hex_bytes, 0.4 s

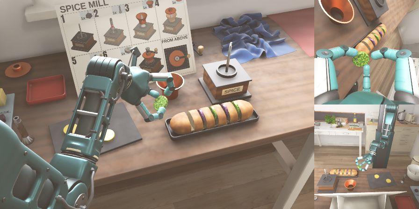R 4 559 591, 69 68 24, 56 -31 -77, 41, tips 0 -32 137, 18 11 134, -28 16 138. Base. Camera 681, -2 70 71, 100 3 0

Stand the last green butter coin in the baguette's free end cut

96D97B9FE63AA7C7A4D2A8007F380981D80F8097F480D803800800800
